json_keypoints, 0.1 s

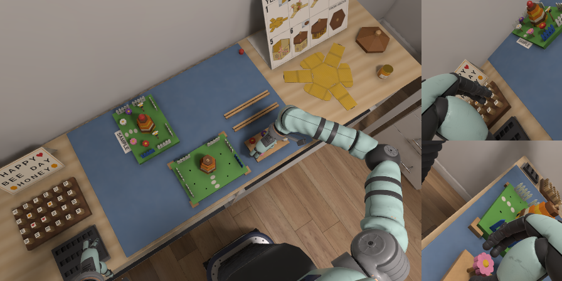R 468 -240 59, -1 0 -100, 0 100 0, 34, tips 13 16 104, 20 63 106, 6 63 105. L 419 352 251, 0 0 -100, -100 0 0, 81, tips 13 10 103, 18 -89 104, 3 -89 105. Base. Camera 304 80 1098, 27 -17 -95, -52 -85 0
{"right": {"points": [469.2, -239.8, 178.5, 468.4, -266.7, 58.5, 468.5, -212.5, 58.5], "thumb": [12.5, 16.1, 104.1], "index": [19.8, 62.6, 105.6], "middle": [5.5, 63.2, 105.2]}, "left": {"points": [418.7, 352.5, 371.1, 368.2, 352.3, 251.2, 468.8, 352.5, 251.0], "thumb": [12.7, 10.3, 103.3], "index": [17.8, -89.0, 104.3], "middle": [3.4, -89.5, 105.3]}, "base": [0.0, 0.0, 0.000]}

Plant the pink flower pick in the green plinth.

{"right": {"points": [468.6, -239.6, 178.9, 467.9, -265.2, 58.9, 468.0, -214.1, 58.9], "thumb": [12.5, 18.1, 104.1], "index": [19.8, 59.6, 105.6], "middle": [5.5, 60.2, 105.2]}}
